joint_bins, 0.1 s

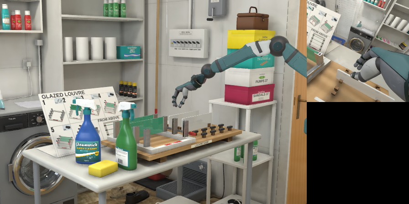R joints 67 43 75 17 31, 382 -668 173, 37 -7 -93, -1 -100 7, 18, tips 15 30 124, 21 64 126, 4 63 125. Torso joints 606. Base. Camera 1858 641 520, -69 -70 -17, -71 70 1

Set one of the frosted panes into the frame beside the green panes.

128 128 128 128 128 50 128 128 128 128 128 128 128 128 128 128 114 128 128
